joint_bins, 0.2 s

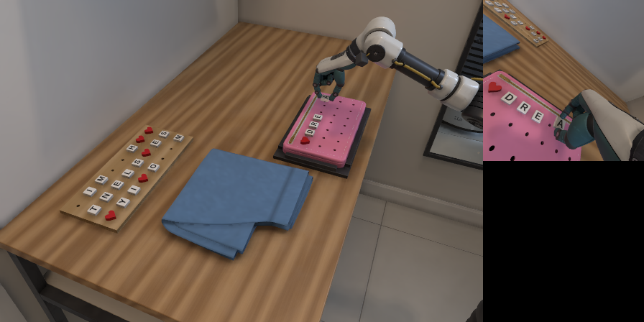R joints 35 58 81 50 -76 6, 519 -606 101, 2 0 -100, 96 -26 2, 10, tips 15 28 125, 15 62 125, 6 45 63, -10 42 56, -22 42 51. Torso joints 259. Base. Camera 610 421 710, 11 -75 -65, -99 -15 0

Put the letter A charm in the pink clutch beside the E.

124 131 131 131 130 131 0 128 128 128 128 128 128 128 128 128 128 128 128 128 128 128 128 128 128 128
